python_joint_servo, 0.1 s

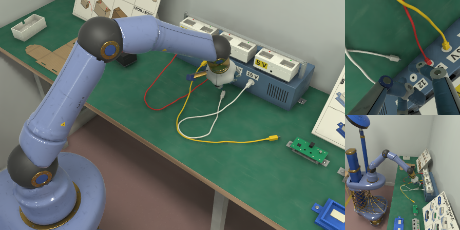R joints 15 34 -6 86 35 40 -63, 668 -128 64, 48 17 -86, 81 29 51, 31, tips 0 28 102, 18 11 146, -19 11 146. Torso joints 417. Base. Camera -146 -605 877, 53 45 -72, 64 -77 -1
arm.servo_j([0.266, 0.601, -0.101, 1.507, 0.613, 0.699, -1.091])
arm.gripper.move(0.031)
arm.move_thumb(0.000, 0.028, 0.102)
arm.move_index(0.018, 0.011, 0.146)
arm.move_middle(-0.019, 0.011, 0.146)
torso.move(0.417)
base.move(0.000, 0.000, 0.000)

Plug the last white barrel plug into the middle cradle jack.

arm.servo_j([0.271, 0.606, -0.095, 1.516, 0.618, 0.685, -1.102])
arm.move_index(0.018, 0.010, 0.146)
arm.move_middle(-0.018, 0.010, 0.146)
